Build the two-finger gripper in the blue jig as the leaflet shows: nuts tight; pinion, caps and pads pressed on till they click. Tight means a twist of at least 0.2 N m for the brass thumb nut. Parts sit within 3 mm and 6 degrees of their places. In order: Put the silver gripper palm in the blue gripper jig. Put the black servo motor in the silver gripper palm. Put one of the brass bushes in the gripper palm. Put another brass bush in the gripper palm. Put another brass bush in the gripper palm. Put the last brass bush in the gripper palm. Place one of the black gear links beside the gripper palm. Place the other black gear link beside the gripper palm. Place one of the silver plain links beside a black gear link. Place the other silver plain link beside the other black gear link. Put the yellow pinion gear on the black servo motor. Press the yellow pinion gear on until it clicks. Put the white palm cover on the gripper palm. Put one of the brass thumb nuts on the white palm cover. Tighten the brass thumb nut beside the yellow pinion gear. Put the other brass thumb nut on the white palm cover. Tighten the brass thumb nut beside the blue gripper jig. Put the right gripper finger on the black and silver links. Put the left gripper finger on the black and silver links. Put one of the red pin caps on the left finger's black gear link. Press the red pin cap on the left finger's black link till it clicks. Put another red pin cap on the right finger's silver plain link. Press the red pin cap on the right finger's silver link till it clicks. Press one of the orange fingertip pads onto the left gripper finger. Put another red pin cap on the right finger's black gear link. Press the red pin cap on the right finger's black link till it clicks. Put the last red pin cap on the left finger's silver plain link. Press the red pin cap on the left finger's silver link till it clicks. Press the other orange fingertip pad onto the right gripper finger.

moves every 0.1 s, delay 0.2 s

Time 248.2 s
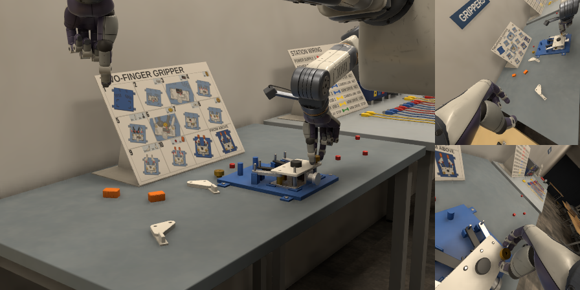C514 R558596592500600500542500591029t514525625i524569625m506569625r490541562l478540556e595530630 L455531474500600501519500402017t515475624i515430626m507456574r490460566l478461559e519493399

R500498500500463500500r500500502
R500498500500453500500e505468513
R500498500500446500500r500499501
R501499500499442500500e527467518
R501500499499440500500e551481521
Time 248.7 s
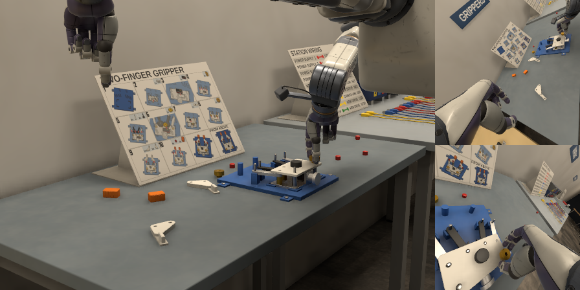C514 R558595592500600500498500600030t514525625i524569625m507570625r490541565l478539560e596521634 L455531474501600501519500402017t515475624i515430626m507456574r490460566l478461559e519493399

R501500499499440500500e573495519
R501499500500441500500e585502514
R501499501500441501500e579494508
R500500502499440501500e560482504
R499500501499440501500
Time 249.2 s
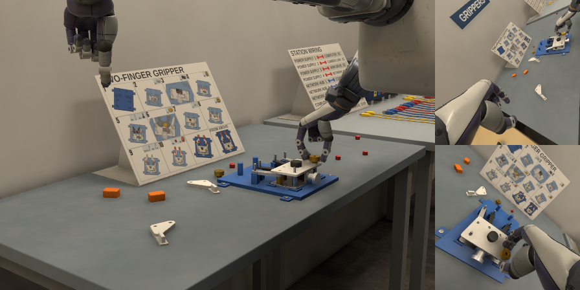C514 R558595591502600500416501554030t514524625i524569625m507570625r490540566l478539560e620513642 L455531474500600501519501402017t515475624i515430626m507456574r490460566l478461559e519493399

R498500500498440501500
R498498501498449501500
R497498503499467501500
R499499502499482500500e476476497
R500500500499489499500e486489498
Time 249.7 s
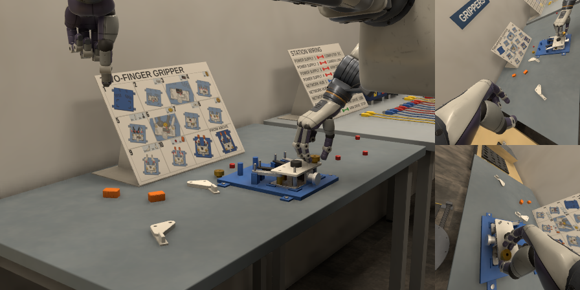C514 R558595591500600500408500460030t514524625i524569625m507570625r490540566l478539560e629496644 L455530474500600501519500402017t515475624i515430626m507456574r490460566l478461559e519493399

R501500501500490500500e492492499
R500501501500490500500e492494499
R500501501500490500500e494497499
R499500500500490500500e494497499
R499500500500490500500
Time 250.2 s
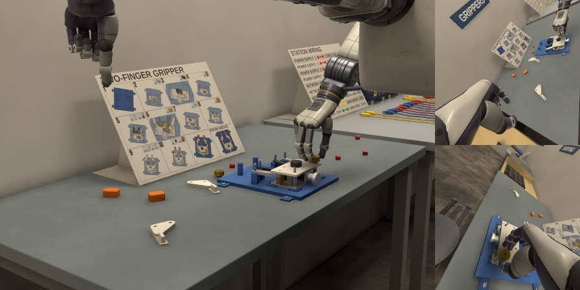C514 R558595592500600500420500440030t514524625i524569625m507570625r490540566l478539560e622489643 L456530474500600500519500402017t515475624i515430626m507456574r490460566l478461559e519493399

R499499500500489500500e499503500
R500500499500489500500
R500500499500486500500
R500501500500475500500
R501500501500463500500
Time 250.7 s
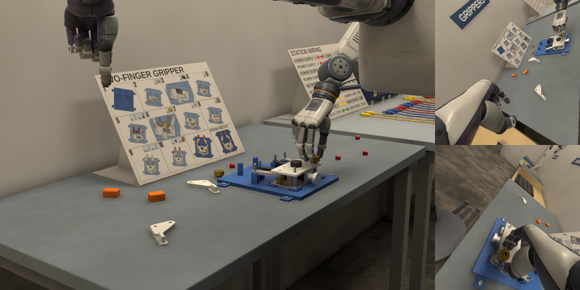C514 R558595592500600500432500427030t514524625i524569625m507570625r490540566l478539560e621489643 L455531474500600500519500402017t515475624i515430626m507456574r490460566l478461559e519493399

R501500501499453500500
R500499500500446500500e468518496
R499500499500442500500e453509493
R498500499500441500500
R499500499500441499500e447503487
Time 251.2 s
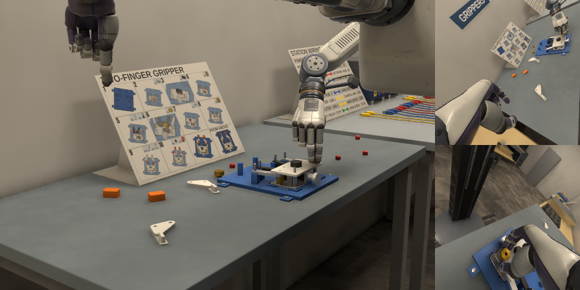C514 R558595592500600500487500401030t514524625i524569625m507570625r490540566l478539560e621504643 L456530474500600500519500402017t515475624i515430626m507456574r490460566l478461559e519493399

R500500500500440499500e447499484
R500500501501440500500
R500501501501440500500e453494480
R500501501501440500500
R500500501501439500500e459487478
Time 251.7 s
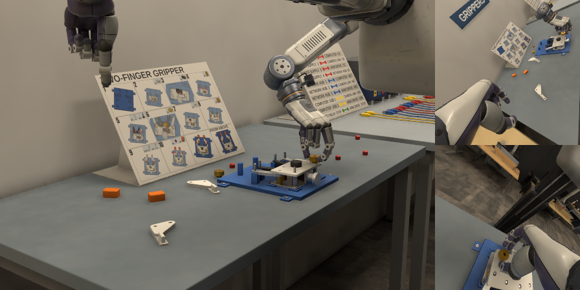C514 R558595592500600499576499434030t514524625i524569625m507570625r490540566l478539560e597505637 L455531474500600500519500402017t515475624i515430626m507456574r490460566l478461559e519492399

R500501500501442500500
R500501500501445500500e477498485
R500502500501453500500
R500502501501463500500e495509496
R500502501501476500500e501512500
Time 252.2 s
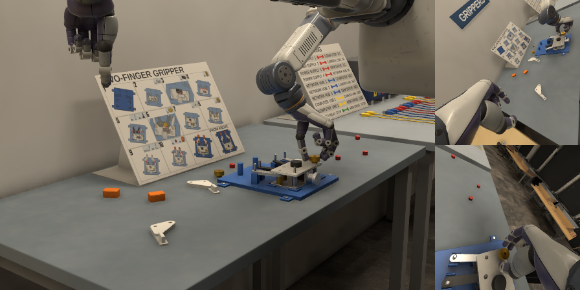C514 R558595592500600499597500526030t514524625i524569625m507570625r490540566l478539560e581501628 L455531474501600500519500402017t515475624i515430626m507456574r490460566l478461559e519493399

hold
hold
hold
hold
R500501500t501506500i500496500m500495500
hold
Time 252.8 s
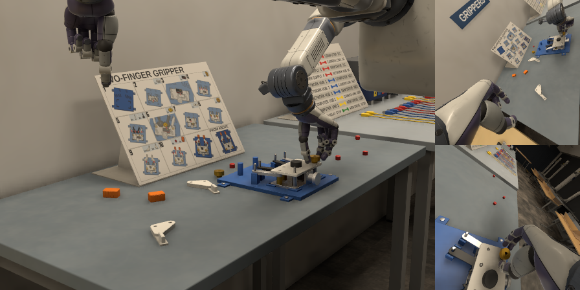C514 R558596592501600500581500558030t514524625i524569625m507570625r490540566l478539560e580505628 L455531474500600501519500402017t515475624i515430626m507456574r490460566l478461559e519493399

Rt500506500i500495500m500495500
Rt500500499i500495500m500495500
Ri499495500m499500500
Rt500505499i499499500m500499499
Rt501511498i499499499m500497499r500501498l501500498
R500500500500501501500i499498499m500497499r500500497
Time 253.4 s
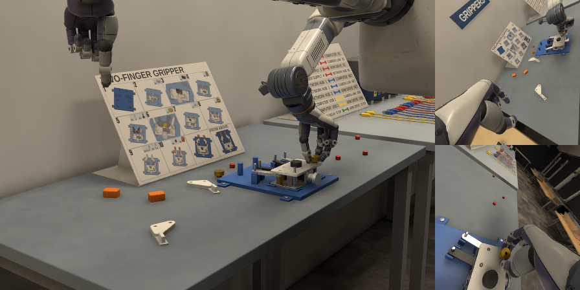C514 R558596592501600500581499558021t515528624i524564626m506564625r490540566l478539560e580505628 L455530474500600501519500402017t515475624i515430626m507456574r490460566l478461559e519493399

R501500500500509500500r500500497l501500497
R501500500500519500500i500496499m500496498r500500497
R501501500500532500500r500500497l501500497
R501501500500542500500t501509498r500500497
R501500500500551500500t501511498i499496499m500496499r500501497l500500498e523509513
